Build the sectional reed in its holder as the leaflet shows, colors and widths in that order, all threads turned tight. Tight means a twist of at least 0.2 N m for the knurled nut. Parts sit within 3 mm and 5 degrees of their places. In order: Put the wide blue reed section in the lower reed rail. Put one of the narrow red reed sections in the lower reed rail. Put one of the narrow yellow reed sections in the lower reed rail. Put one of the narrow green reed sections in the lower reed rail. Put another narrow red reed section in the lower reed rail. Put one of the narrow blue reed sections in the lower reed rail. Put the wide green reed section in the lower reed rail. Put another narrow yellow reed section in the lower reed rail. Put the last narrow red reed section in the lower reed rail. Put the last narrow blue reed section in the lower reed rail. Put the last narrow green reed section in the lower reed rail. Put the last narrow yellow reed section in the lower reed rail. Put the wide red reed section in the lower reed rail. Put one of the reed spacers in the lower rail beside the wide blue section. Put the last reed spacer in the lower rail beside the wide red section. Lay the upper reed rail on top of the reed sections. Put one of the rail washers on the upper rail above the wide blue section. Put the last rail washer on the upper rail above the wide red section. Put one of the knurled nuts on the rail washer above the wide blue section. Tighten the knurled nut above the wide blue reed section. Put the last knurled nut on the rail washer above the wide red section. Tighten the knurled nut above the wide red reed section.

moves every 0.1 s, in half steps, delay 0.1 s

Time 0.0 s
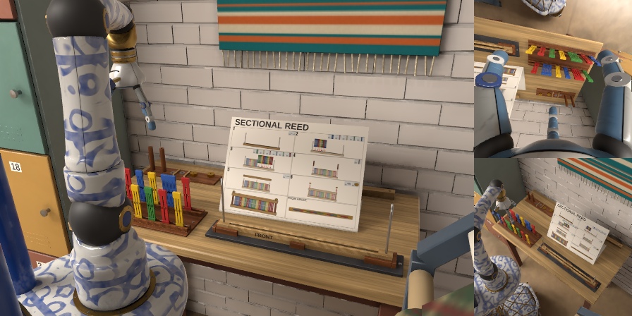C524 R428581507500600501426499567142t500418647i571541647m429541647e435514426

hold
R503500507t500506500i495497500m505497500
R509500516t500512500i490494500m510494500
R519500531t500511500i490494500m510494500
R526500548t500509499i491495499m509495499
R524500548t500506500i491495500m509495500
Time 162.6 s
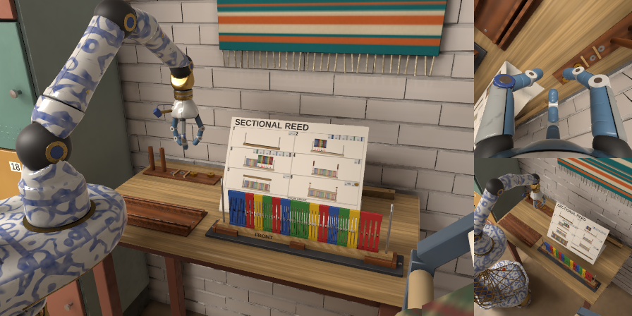C524 R452622571499600498507502600038t500473646i523513646m476514646e428519505

R429518572502488499500
R428520574503490501500
R430520573504490500500
R429518572504490500500
R429518572502490499500
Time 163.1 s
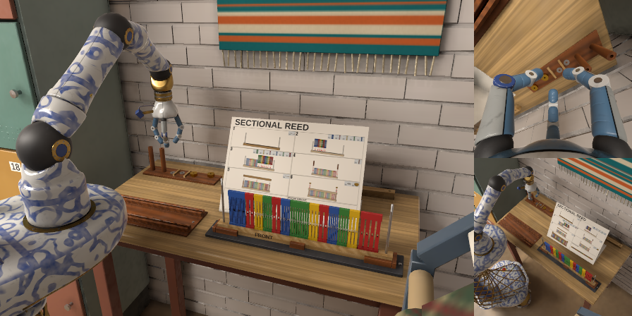C524 R432628591500600499497501600038t500473646i523513646m476514646e421528518

R432518573502488499500
R435518569504490500500
R441518560504492500500
R461520535503494501500
R482520513503496501500
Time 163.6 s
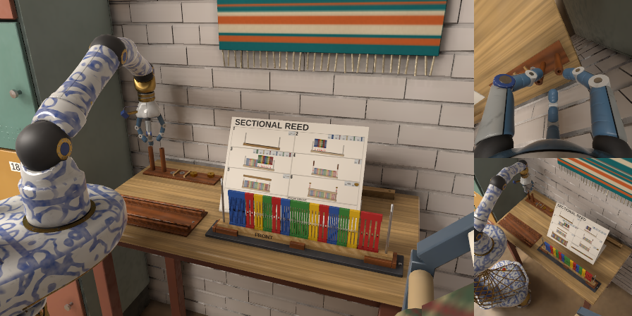C524 R414633609500600500488500599038t500473646i523513646m476514646e412542531

R494512501
hold
hold
hold
R501512502500502500500
R501524502
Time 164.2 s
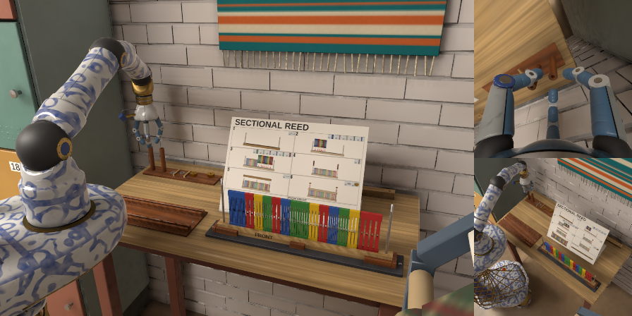C524 R413635610499600501487499599038t500473646i523513646m476514646e411544533

R500530500
R500528500
R500516500
hold
hold
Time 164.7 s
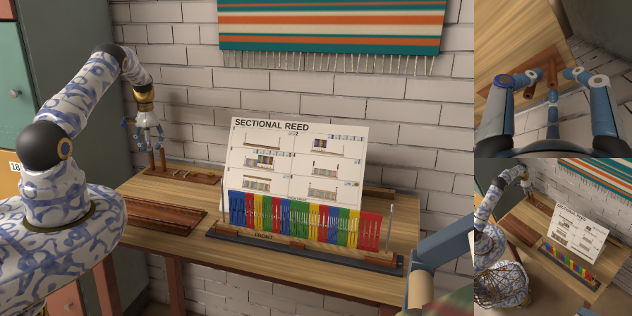C524 R413642610499600501487499599038t500473646i523513646m476514646e412548534

hold
R500500500
Rt500505500i496497500m504497500
Rt500510500i491495500m509495500
Rt500511500i490494500m509494500
Rt500509500i491495500m509495500
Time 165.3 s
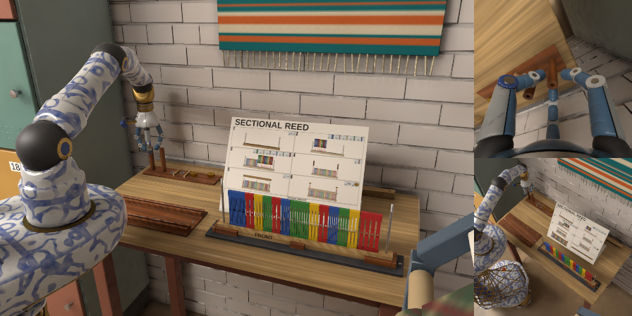C524 R413642610499600501488499599026t500480646i518510647m481511646e412548534

Rt500503499i495497498m504497498
Rt500501500i498499500m501499500
Rt500503499i496498498m504498498
Rt500508497i490494495m510495496
Rt500513494i484491491m516491491
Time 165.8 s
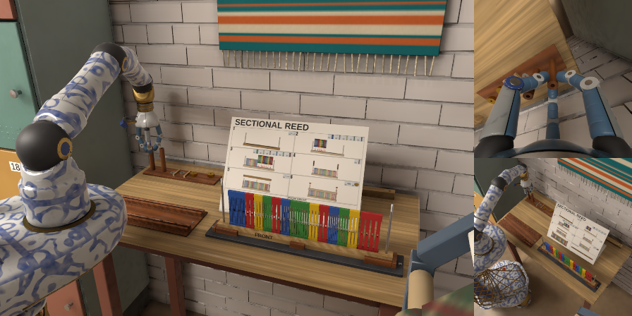C524 R413642610499600501488499599014t500485646i513507646m486508646e412548534

Ri484491491m516491491
Ri485492491
hold
hold
R500486500
R501470497
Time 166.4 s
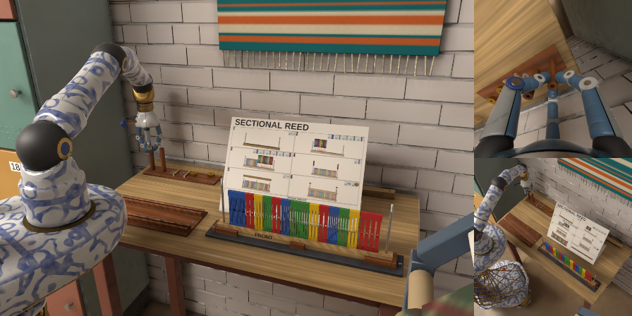C524 R413641610499600501488499599012t500487646i511506646m487507646e412548534

R507454481
R513446461
R525452434
R533462413
R535466403
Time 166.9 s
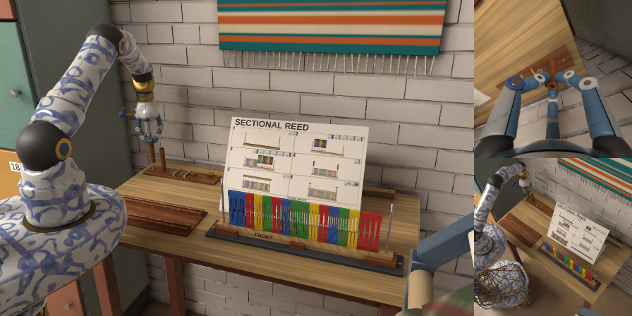C524 R417630599500600502488498599012t500487646i511506646m487507646e414534526

R535466403
R535468403
R535468403
R537468402
R539468403
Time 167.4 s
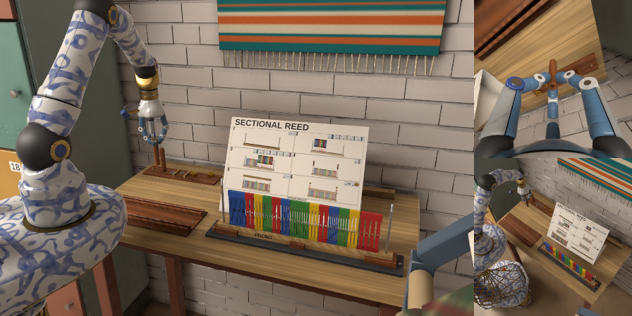C524 R427621572500600502488498599012t500487646i511506646m487507646e417515506

R543466406
R544466408
R549468410496500502500
R554468412
R558468414i486493492
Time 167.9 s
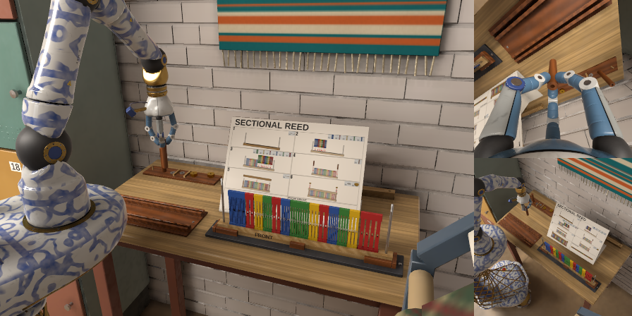C524 R440612547499600502488498599011t500487646i511506646m487507646e414503486

R560468415
R565468420
R568466423
R574468425
R575468429
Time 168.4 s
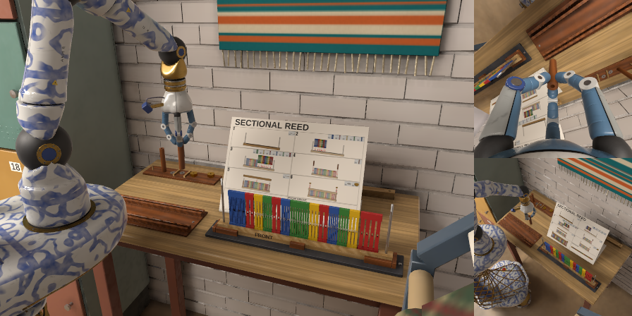C524 R457603524499600501488499599012t500487646i511506646m487507646e410499473

R576468430
R574470431
R571472433
R563476441
R544490460
